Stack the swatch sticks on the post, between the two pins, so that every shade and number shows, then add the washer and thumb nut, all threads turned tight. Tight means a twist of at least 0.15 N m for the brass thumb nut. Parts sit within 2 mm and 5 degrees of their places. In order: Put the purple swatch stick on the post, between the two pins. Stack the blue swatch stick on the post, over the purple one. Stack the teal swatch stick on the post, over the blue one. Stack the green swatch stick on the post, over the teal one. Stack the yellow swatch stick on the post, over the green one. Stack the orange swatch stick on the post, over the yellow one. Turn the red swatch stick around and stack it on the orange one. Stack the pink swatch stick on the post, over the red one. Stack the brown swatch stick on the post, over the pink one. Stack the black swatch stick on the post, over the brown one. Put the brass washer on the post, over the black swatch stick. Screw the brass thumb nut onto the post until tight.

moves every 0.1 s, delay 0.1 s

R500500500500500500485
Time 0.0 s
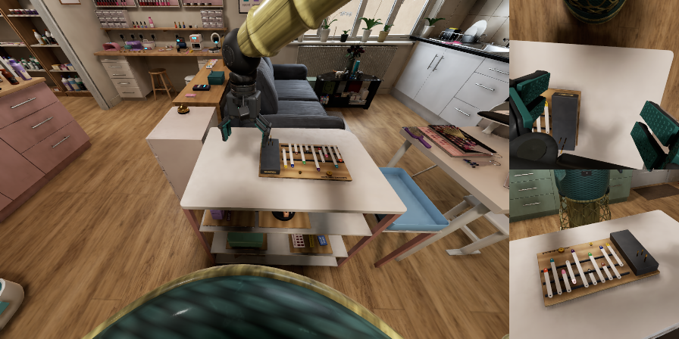C545 R495578363500600501403499526112e571466287

R503501502499496500500
R508504506499490500472
R517507512498480500500
R525510517497471500485
R531512522496465500500e540531530
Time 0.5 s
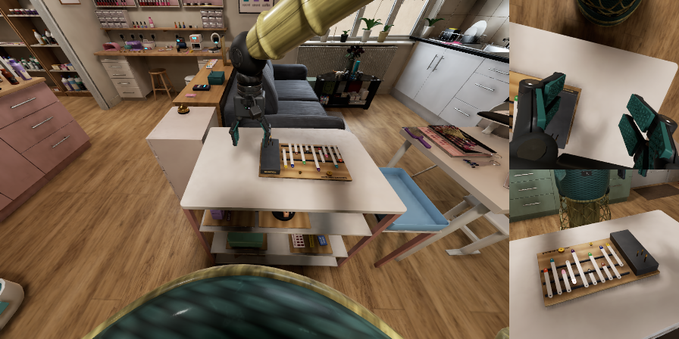C545 R502581368500600498400500497073e580472294

R533514524496461499484e541535531
R534514524496458499500
R535514524496458498484
R534514525497459497500e524530520
R535515525497458496484e522529518
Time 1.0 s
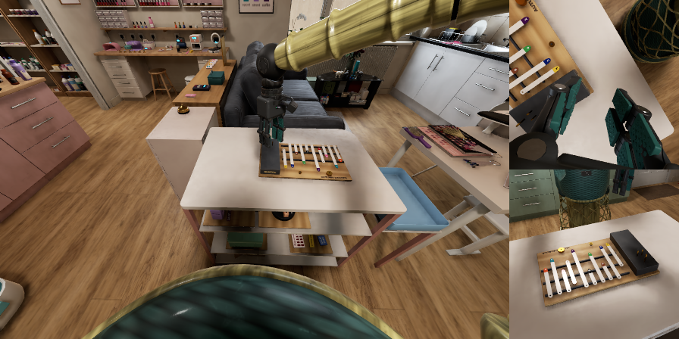C545 R522588381507599493430500428043e599491308

R535514525498458496500e520526514
R534513525499458496500e519523510
R534513525499459496500e518521507
R535514525500458495500e520520505
R535514526501458495500e522518502
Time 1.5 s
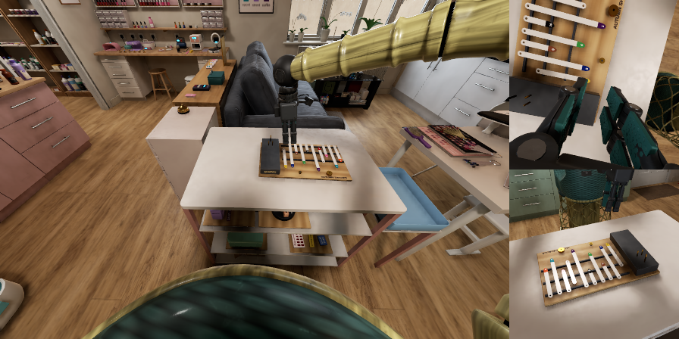C545 R541596395519598500503499400030e611504314

R534514525502458496500e524518499
R534514526503458496500e527518496
R534513526503458496500e529519494
R533513526504458497500e531521492
R533513525504458497500e534523489
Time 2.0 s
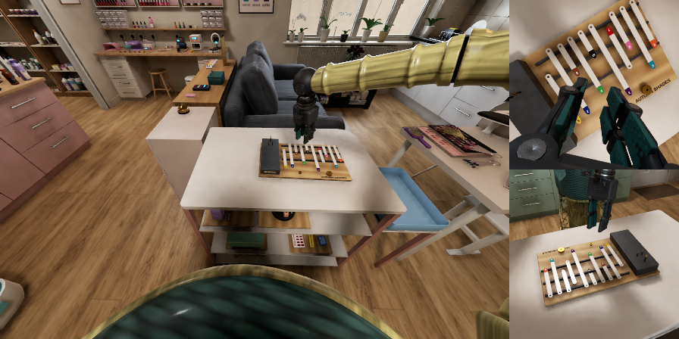C545 R561604409518596519573500432030e626515312

R532513524505459498500e534524488
R530512523505462499500e533526488
R524509519504469499500e527524490
R517506514503478500500
R508503508502487500500
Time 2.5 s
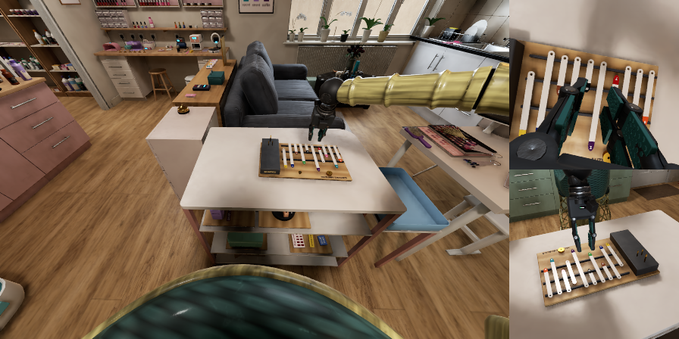C545 R575610420504594533599500488030e641528307

hold
R500499500
hold
R500500500500500500489
R500504501496500501500
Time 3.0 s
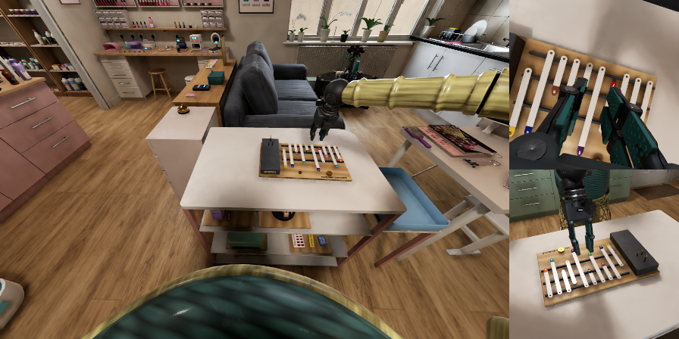C545 R576611421503594534600500492030e642529306

R502511502490500501500
R503516503486500501500
R503517504485500501500
R504517503485500501500e487518520
R504517503485500501500
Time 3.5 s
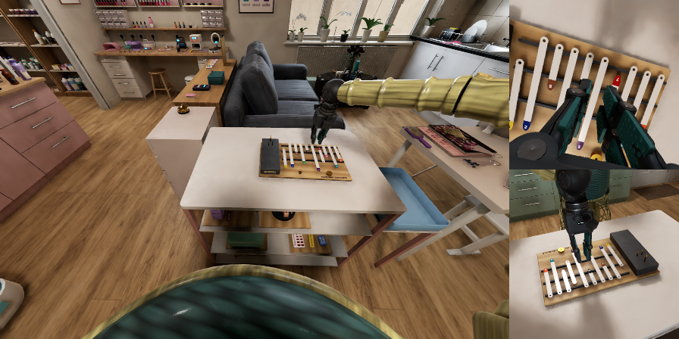C545 R578618422501599510600500492019e636535315

R504519503486499501500
R503521503486499500500
R502521502489500500500
R501520502494500500500
R501513500497500500500
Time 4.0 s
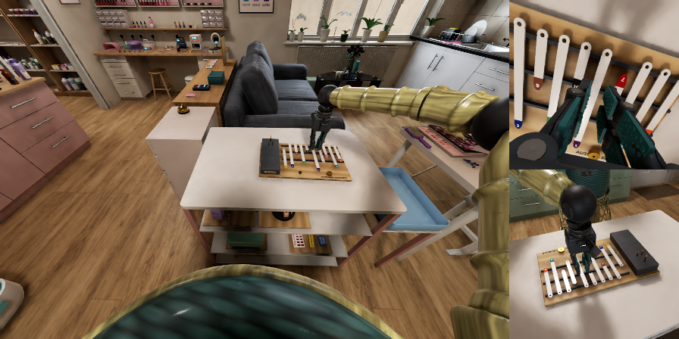C545 R580630424499599489600500493019e628544324

hold
R500500500
hold
hold
R500502497e504503498
R499504493
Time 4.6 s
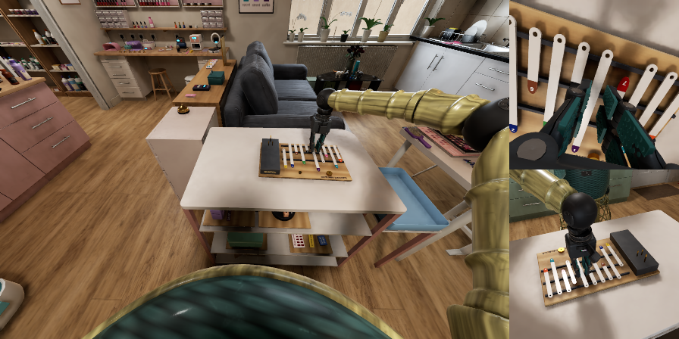C545 R580631424499599487600500493019e629546324

R500506493
R499506496
R499505499
R499504500
hold
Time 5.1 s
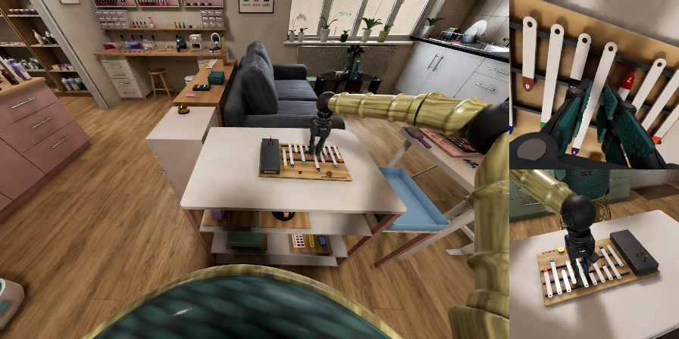C545 R580634421499599487600500493019e630547324

hold
R500500500501500500491
hold
hold
hold
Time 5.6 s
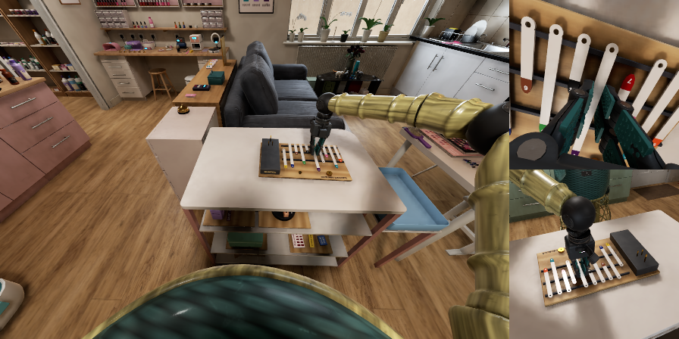C545 R580634422499599488600500493014e630546324

R499500499500500500493
R498494499
R497485500
R487480500
R472480500e487491506
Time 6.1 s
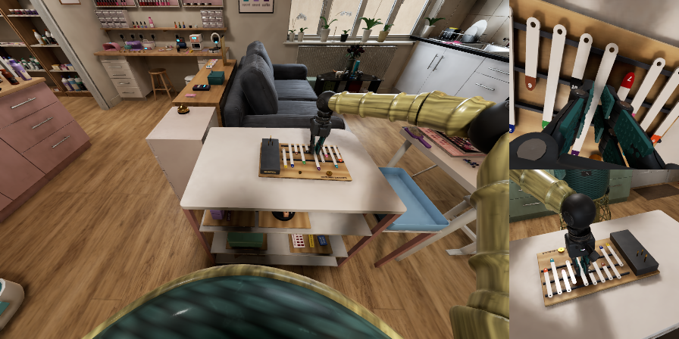C545 R579631421499599488600500493013e629543323

R461483501e481493511
R455485501e478493512
R454486500e476492512
R453487500e475493512
R453487500e473493513
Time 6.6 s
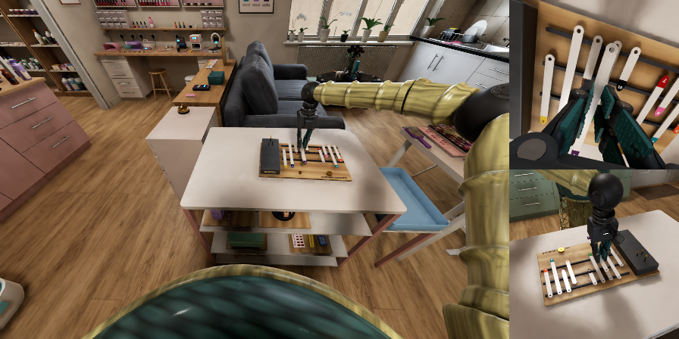C545 R557622422499599488600500493013e617539329

R453487500e472492512
R454489500e472495512
R457492501e472497512
R464496501e476499510
R473498501500500500500e482500507
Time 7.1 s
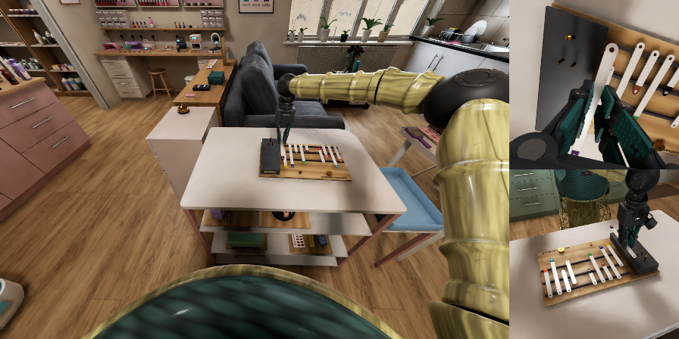C545 R532616422499599488600500493013e602536336

R484500500
R494501500
hold
hold
R499500500
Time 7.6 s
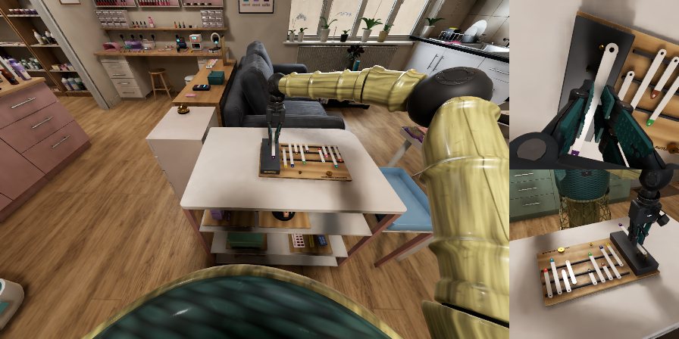C545 R526616423499599488600500493013e599537337

R494502499
R491504499
R493503499
hold
hold
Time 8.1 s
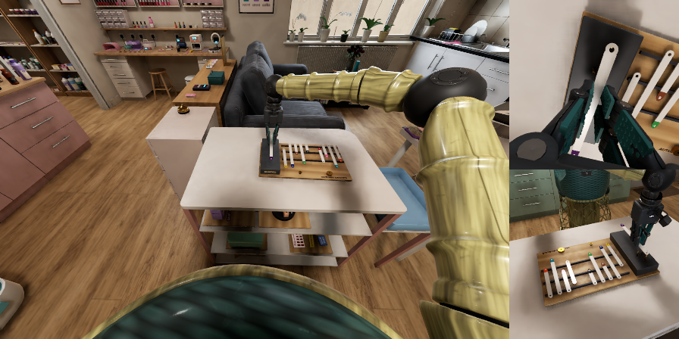C545 R523618422499599488600500493013e598537337

R500500500
hold
R500501500
R500502500
R500503500
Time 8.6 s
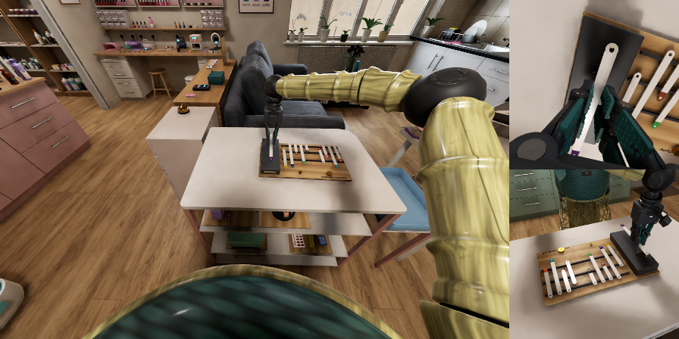C545 R523618422499599488600500493013e598537338

R500503500
R500504500
R500505499
R500505499
R500504500
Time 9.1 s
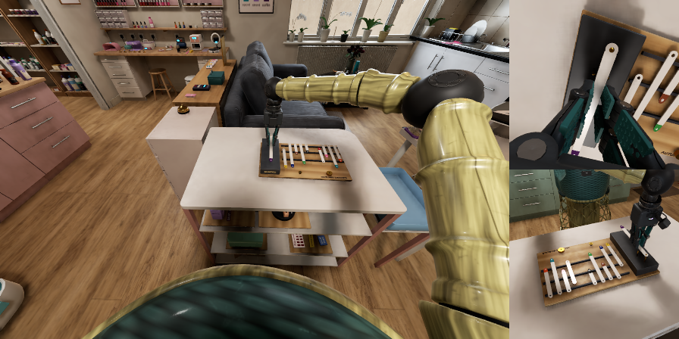C545 R523620422499599488600500493013e598538338

R500505500
R499505500
R499505500
R500507500
R500508500
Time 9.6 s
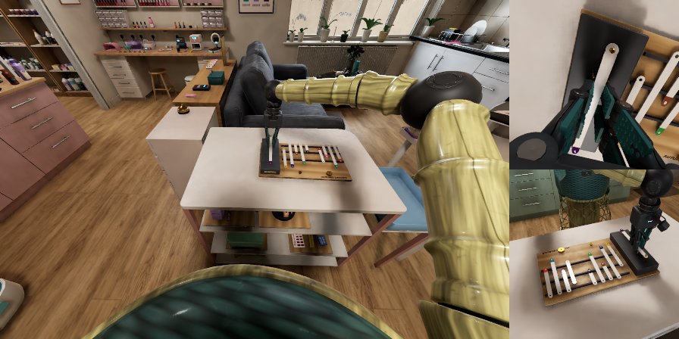C545 R523623422499599489600500493013e598539338

R500506500
R500504499
R500505499e502505501
R500506500e502508502
R500506500e500505502
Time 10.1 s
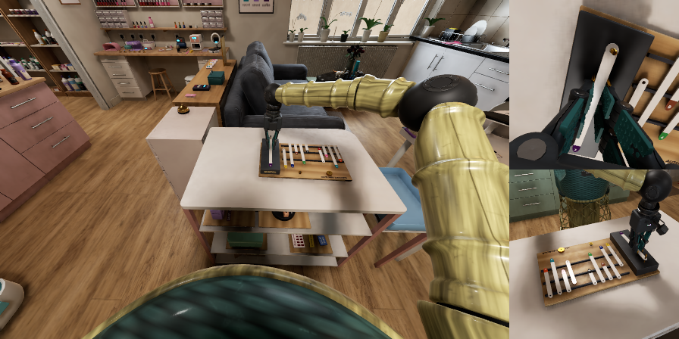C545 R523626422499599488600500493013e598542339

R499504500
R499502500
hold
R500501500
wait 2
R500501500500500500510
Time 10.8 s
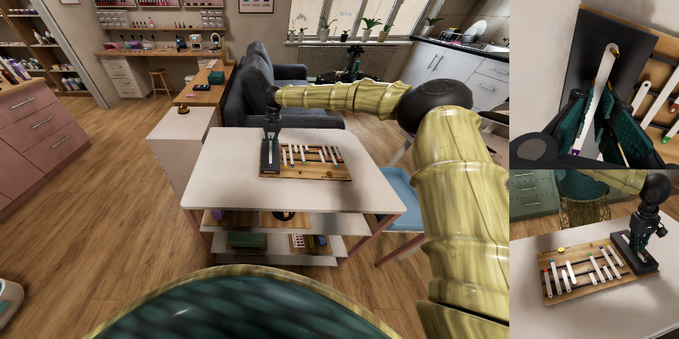C545 R523628422499599488600500493013e598542339

R500501500500500500505
hold
hold
R500495500
R500484500
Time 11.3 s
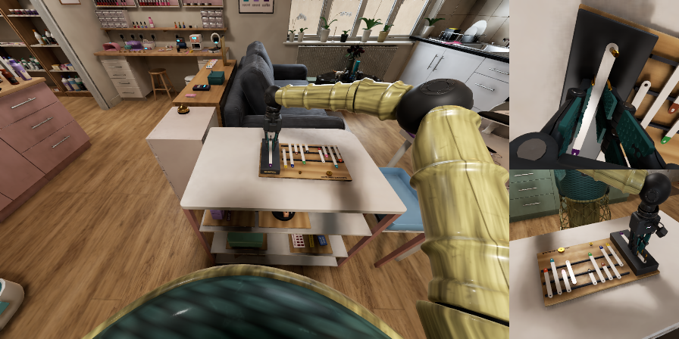C545 R523627422499599488600500493018e598542339

R506478501
R517483502
R530495505
R542504508e523507493
R546510508e525511493
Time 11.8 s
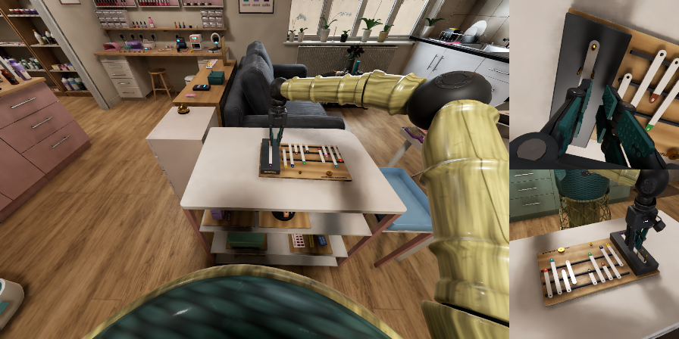C545 R533621424499599488600500493018e604540336

R545514507e523510493
R533517505e516510496
R517519503e508511500
R506516501
hold
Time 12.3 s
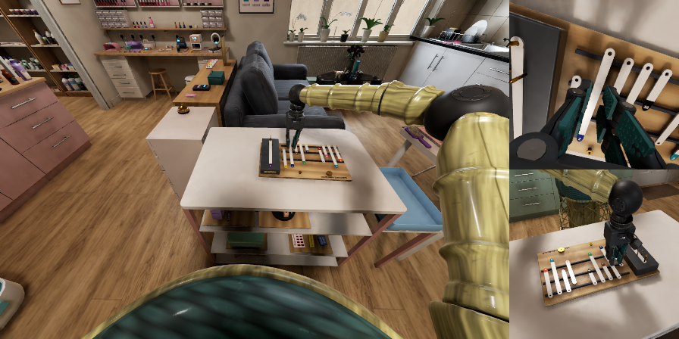C545 R550629427499599488600500493018e612545334

hold
hold
hold
hold
R499504496
R498508492
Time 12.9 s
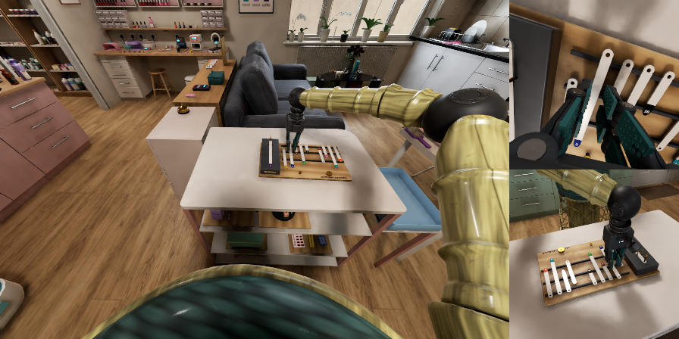C545 R550631426499599488600500493018e612545334

R499508494
R500507498
R500505499
R499503499
R500501500
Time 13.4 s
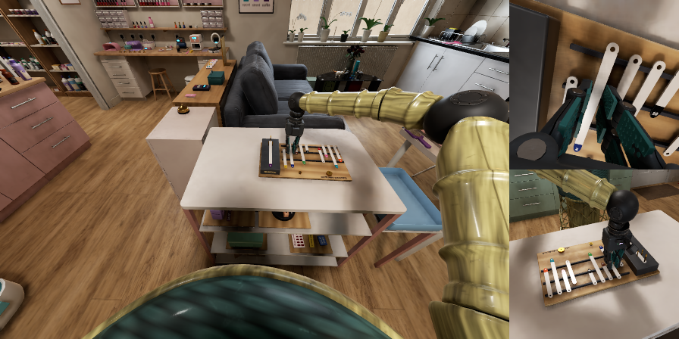C545 R550634424499599488600500493018e613546334

R500500500500500500492
hold
hold
hold
R499495500500500500493
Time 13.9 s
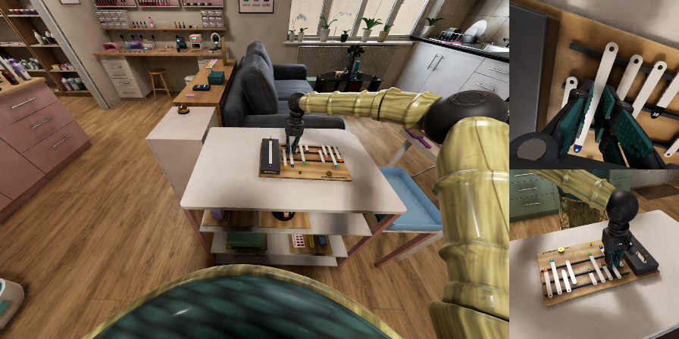C545 R550635424499599488600500493014e613546334

R499485500
R493476499
R482471497e492487500
R470471496e486487502
R463474494e481486504
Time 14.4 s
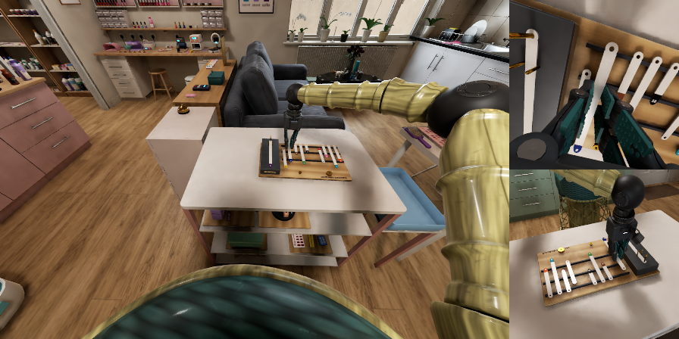C545 R542622423499599488600500493013e609540334

R461480495e478489506
R462486497e477493507
R468495499e480498507
R477504500e485503507
R486506500
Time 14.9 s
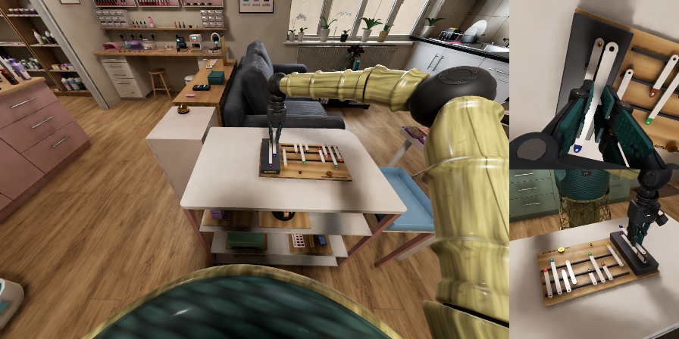C545 R525617422499599488600500493013e599537337

R495504500
hold
hold
hold
R500500500
R500501500
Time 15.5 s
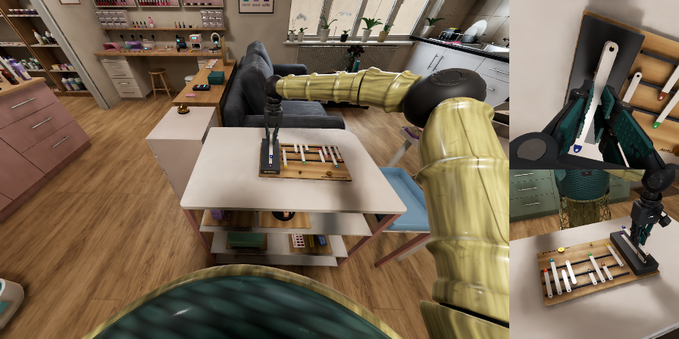C545 R523618422499599488600500493013e598537338

R501503500
R500503500
R500503500
R500504499
R500505499
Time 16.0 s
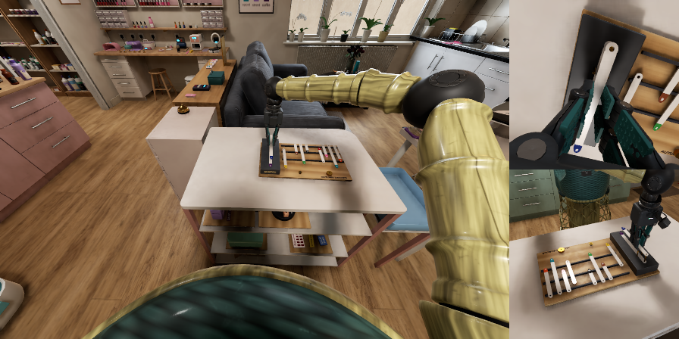C545 R523620422499599488600500493013e598538338

R500504500
R499504500
R499505500
R500505500
R500505500
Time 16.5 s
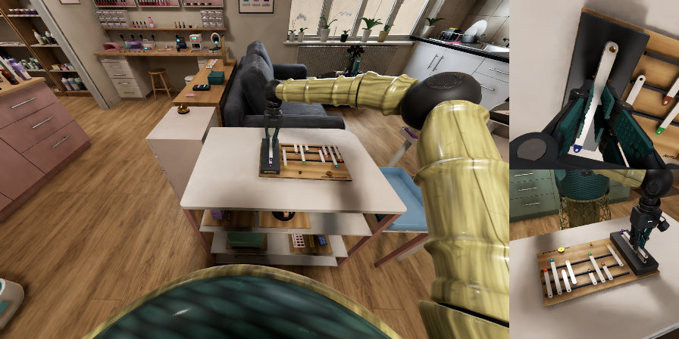C545 R523623422499599488600500493013e598539338

R500505499
R500505499
R500504500
R500505500
R500505500
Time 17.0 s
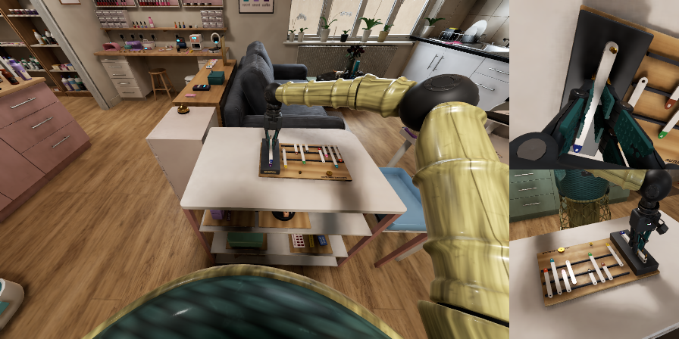C545 R523625422499599488600500493013e598540339

R500505500
R500504500
R500503499
hold
hold
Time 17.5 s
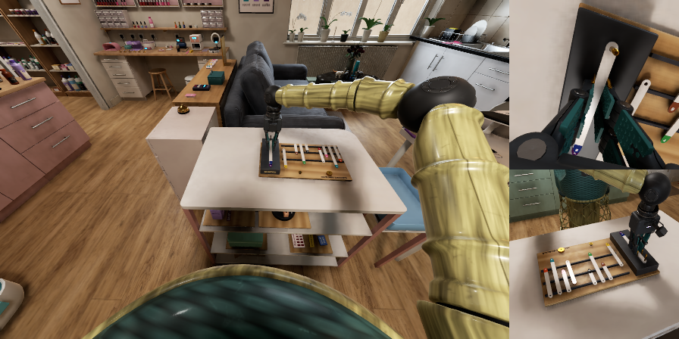C545 R523627422499599488600500493013e598541339

R500500500500500500510
R500500500500500500504
hold
hold
R500498500
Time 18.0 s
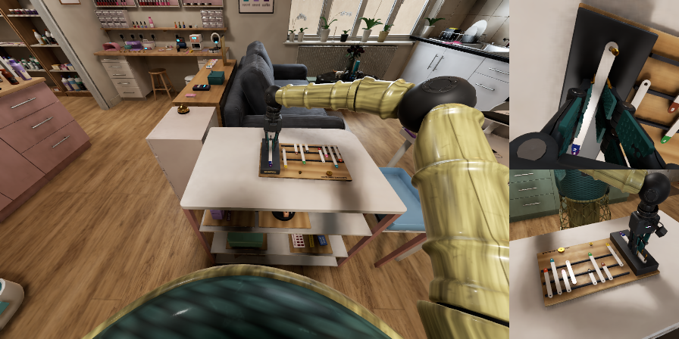C545 R523627422499599488600500493017e598541339

R500488500e501497499
R502478500e502492497
R514480500e510492494
R529488500e519494491
R543497500e527498489
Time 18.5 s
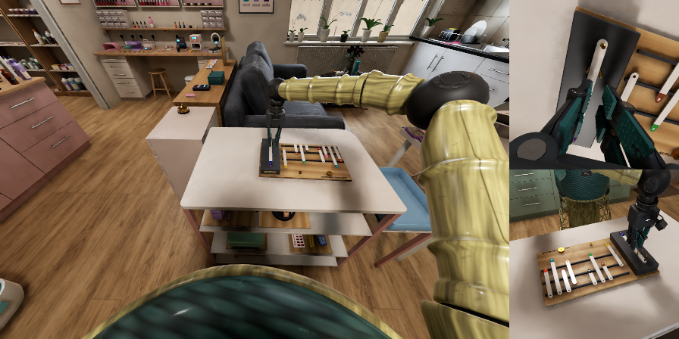C545 R530620422499599488600500493017e603538336

R550502500e532502487
R552504500e531503487
R553504500e530503486
R553504500e529505486
R554504500e528505486
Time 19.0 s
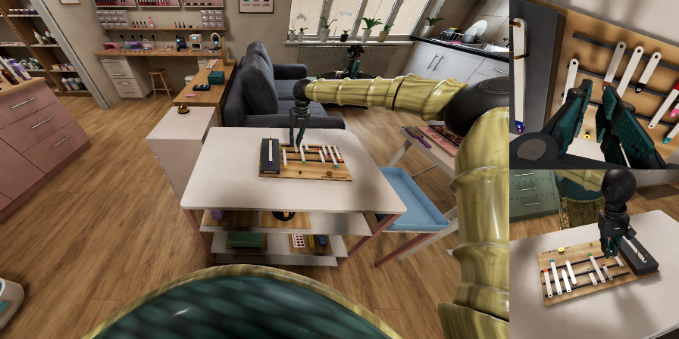C545 R559621422499599488600501493017e620539328

R553504500e526505486
R553504500e524504486
R553504500e523505486
R553504501e521506487
R551505501e519507488
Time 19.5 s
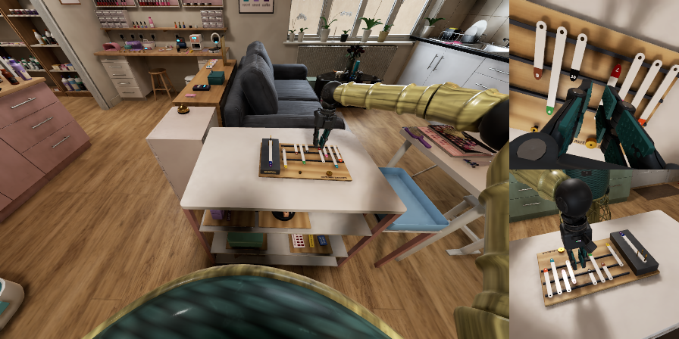C545 R588624422499599488600501493017e633542320

R546507500e517508489
R531513500
R515518500
R504513500
hold
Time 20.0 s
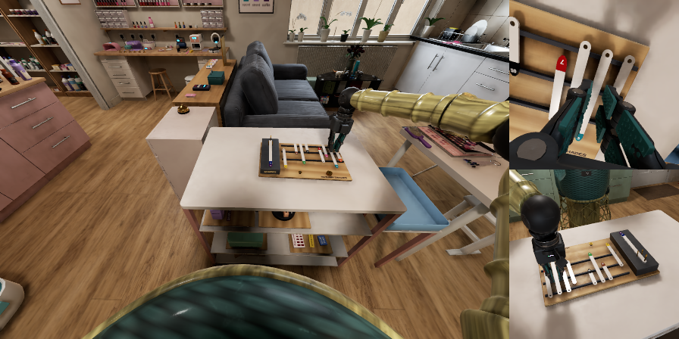C545 R603631422499599488600500493017e638547317

hold
hold
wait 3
R499499500
hold
hold
